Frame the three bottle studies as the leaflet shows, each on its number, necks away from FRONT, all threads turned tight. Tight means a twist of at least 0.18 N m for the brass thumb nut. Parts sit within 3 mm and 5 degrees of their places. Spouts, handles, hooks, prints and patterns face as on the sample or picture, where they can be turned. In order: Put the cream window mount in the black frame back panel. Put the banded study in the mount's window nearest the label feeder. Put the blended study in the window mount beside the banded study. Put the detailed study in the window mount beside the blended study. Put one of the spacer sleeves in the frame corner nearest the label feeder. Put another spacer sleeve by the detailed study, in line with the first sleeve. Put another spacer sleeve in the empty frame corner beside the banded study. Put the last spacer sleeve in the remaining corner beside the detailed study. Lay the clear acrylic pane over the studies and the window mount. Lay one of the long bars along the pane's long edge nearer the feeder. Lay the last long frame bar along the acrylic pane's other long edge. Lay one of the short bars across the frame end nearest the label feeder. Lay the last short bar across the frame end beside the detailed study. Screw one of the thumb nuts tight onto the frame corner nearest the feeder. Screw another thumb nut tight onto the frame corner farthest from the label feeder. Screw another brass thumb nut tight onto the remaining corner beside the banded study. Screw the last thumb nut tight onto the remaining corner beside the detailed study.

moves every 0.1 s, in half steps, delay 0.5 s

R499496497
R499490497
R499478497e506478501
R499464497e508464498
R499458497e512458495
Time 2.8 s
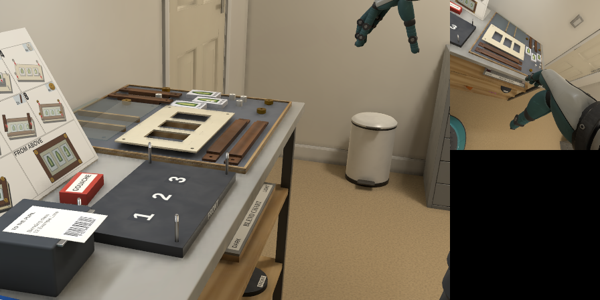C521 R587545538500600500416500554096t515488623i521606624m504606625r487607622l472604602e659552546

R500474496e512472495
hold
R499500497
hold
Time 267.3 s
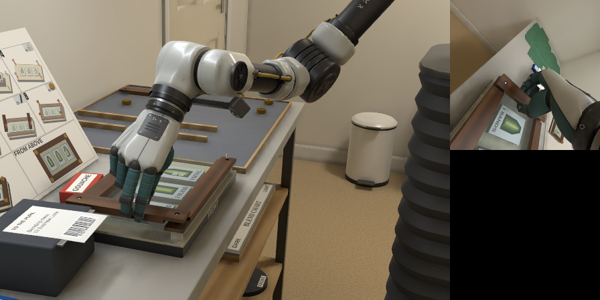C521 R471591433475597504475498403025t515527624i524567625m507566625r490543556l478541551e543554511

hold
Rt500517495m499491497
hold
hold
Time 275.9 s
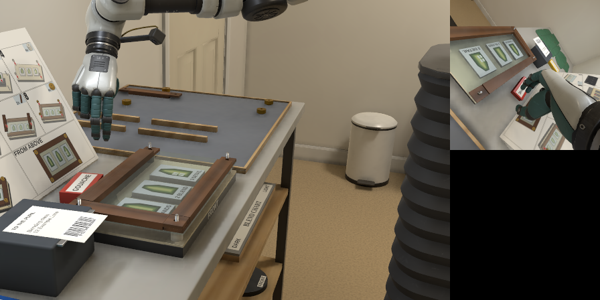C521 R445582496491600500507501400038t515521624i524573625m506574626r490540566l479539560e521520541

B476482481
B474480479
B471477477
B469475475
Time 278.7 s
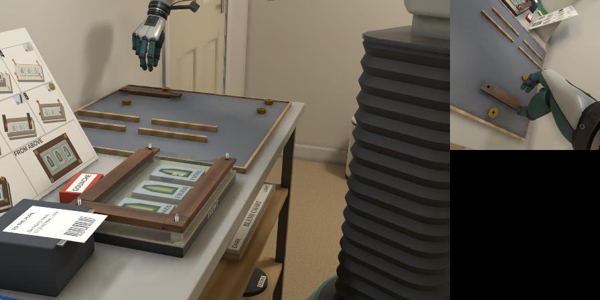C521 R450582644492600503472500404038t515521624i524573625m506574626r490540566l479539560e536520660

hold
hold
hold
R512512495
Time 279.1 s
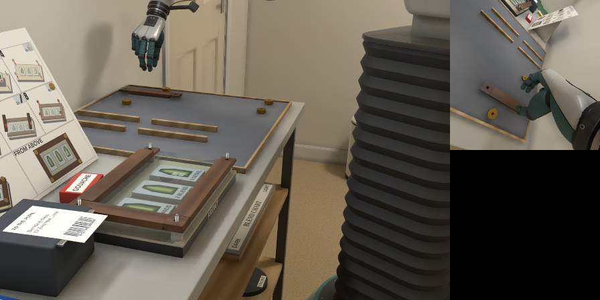C521 R450582644492600503472500404038t515521624i524573625m506574626r490540566l479539560e536520659

R518532492
R525552489500502500500
R525560489499502502500
R519560491
R510550494
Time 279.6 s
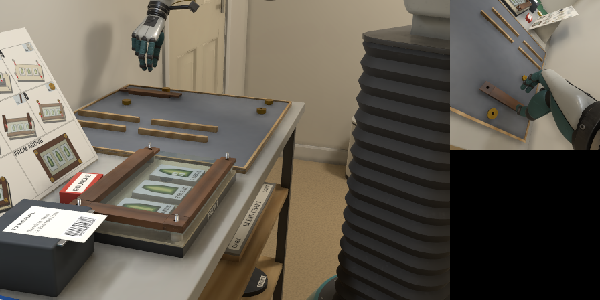C521 R450584644492600503472500404038t515521624i524573625m506574626r490540566l479539560e536521660

R506538497
R504526498
R505512499
R505502499
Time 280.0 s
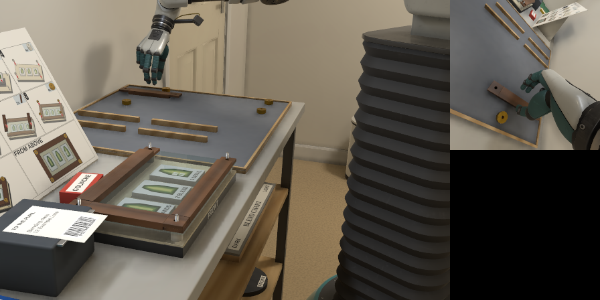C521 R453594642491600502471500404038t515521624i524573625m506574626r490540566l479539560e539525660

hold
hold
Ri499500500
hold
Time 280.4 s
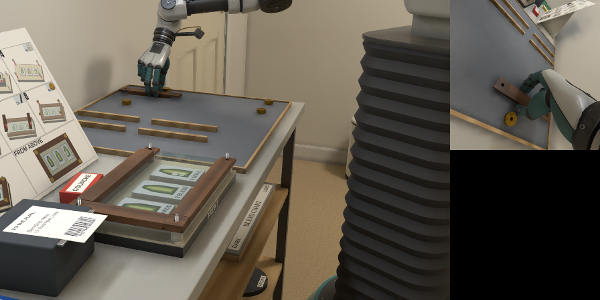C521 R453601642492600502471499404038t515521624i524573625m506574626r490540566l479539560e537529655

hold
Rt500505500i500496500m500494500
R503496499501502498500
Rt500505500i500495500m500494500
Rt500504500i500495500m500494500
Rt500499500i500495500m500499500
Ri500495500
Ri500495500m500500499
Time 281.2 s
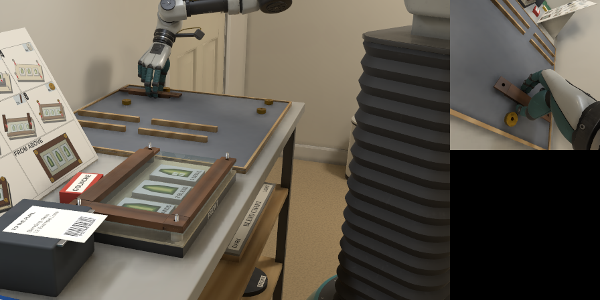C521 R454601642491600502472499404034t515523624i523572625m506571626r490540566l479539560e537529654

Rt500508498i500498499m500495498l500500499
Rt501516496i499496498m500492497r500500497l500500498
R505484499t502520495i499493498m499490497l501500497
R505460499i499492498r500500497
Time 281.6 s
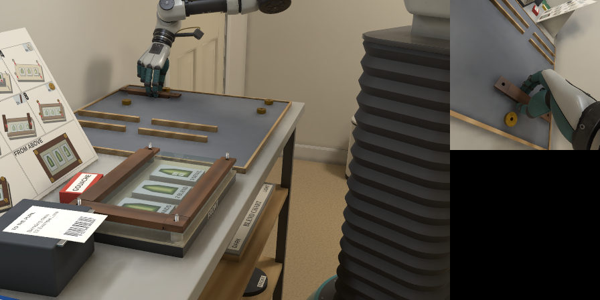C521 R453601642492600502471500404029t515524625i524567626m506567626r490540566l479539560e537529654

R505432499t501517496r500500497l501501497
R506408494r500500497
R512408472r500500497l500500498
R520426435r500500497l500500498
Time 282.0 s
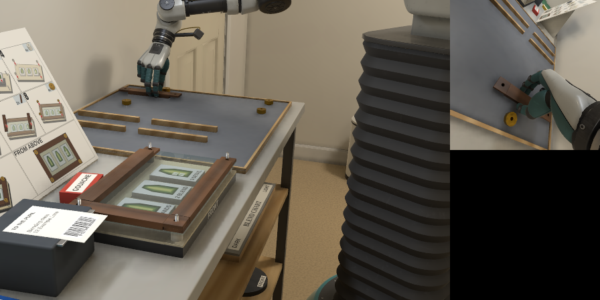C521 R453601642492600502471500404026t515526624i524567625m507566625r490540564l479539558e537529654

R529456403
R533478385r500501497l500501498
R534490379
R534496376
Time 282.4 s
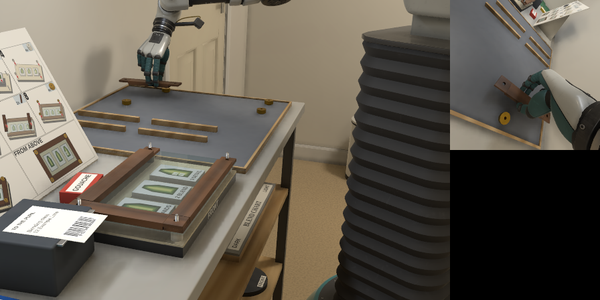C521 R454588642492600503471500404025t516526624i524566625m506566625r490540561l479540555e540520666

R532496379r499501499l500501499
R533496378
R532496379
R533496378r500502499l500501499
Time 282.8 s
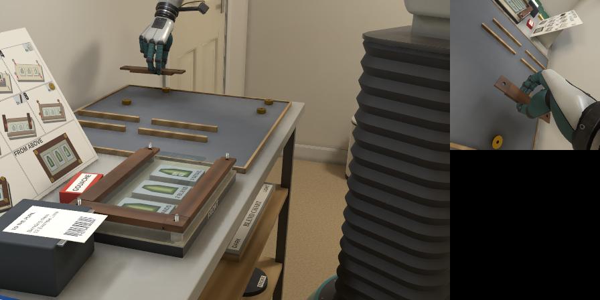C521 R459581623492600503471501404025t516526624i524566625m506566625r491540558l479540553e542517669

R532496379
R532496379
R533496378
R533496378
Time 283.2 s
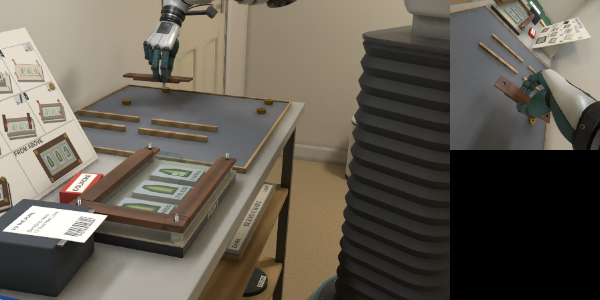C521 R465581599492600503471500404025t516526624i524566625m506566625r490541557l478541552e543534659

R532496379501498503500
R532498379
R533496378
R533496380500500500500
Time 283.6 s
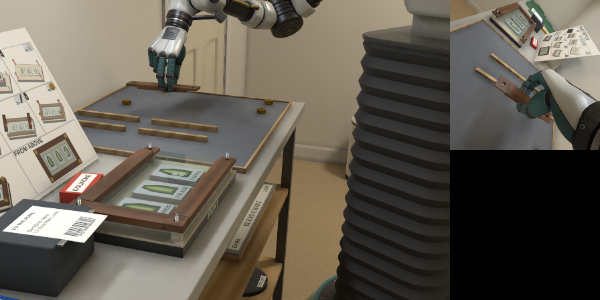C521 R471581573492600502471500404025t516526624i524566625m506566626r490543556l478542551e545550637

R532496382
R533496380
R533494380
R533494380
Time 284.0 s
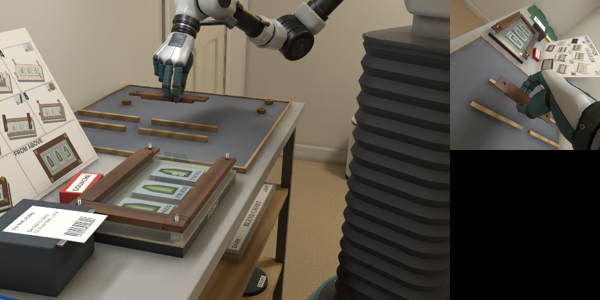C521 R476581552492600503471500404025t516526624i524566625m506566626r490543556l478542551e550557610

R532496382t500517495m500490496
R532496387
R528496405
R521494429
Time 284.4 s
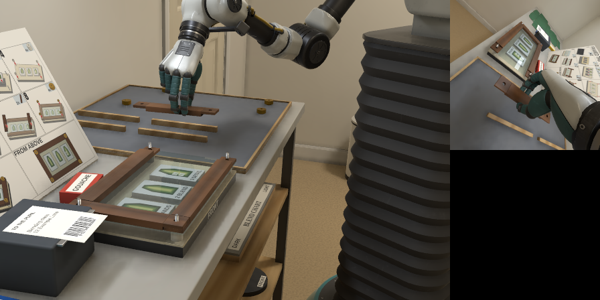C521 R482581528492600503471500404025t516526624i524566625m506566626r490543556l478542551e556555587

R513496459
hold
R504498498
hold
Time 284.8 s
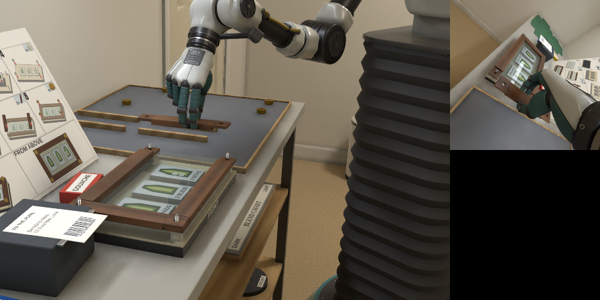C521 R489580503492600503472501404025t515526624i524566625m506566625r490543556l478542551e560547570

hold
hold
hold
hold
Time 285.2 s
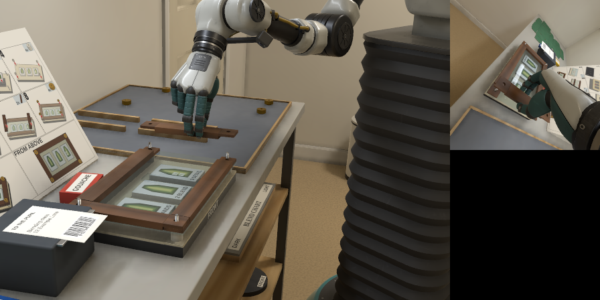C521 R490580498492600503471500404025t515526624i524566625m506566625r490543556l478542551e561545567

hold
hold
R501496503
hold
R501496503
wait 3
R504512498497498505500
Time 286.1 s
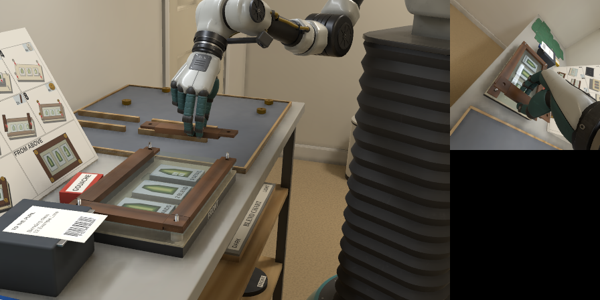C521 R490580498492600503471500404025t515526624i524566625m506566625r490543556l478542551e561545567

R505530499494496510500
R505538499497496510500
R504530498
R504516498499500502500
hold
R502496501
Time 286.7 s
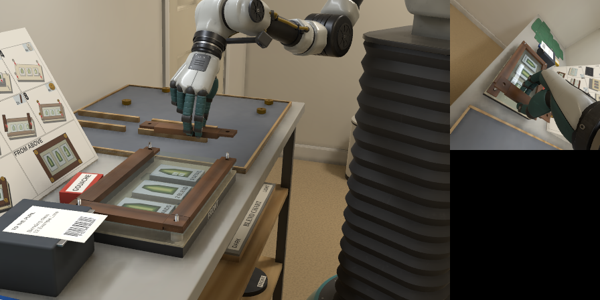C521 R490582498490599501472498404025t515526624i524566625m506566625r490543556l478542551e562547568

hold
R502496501
hold
hold
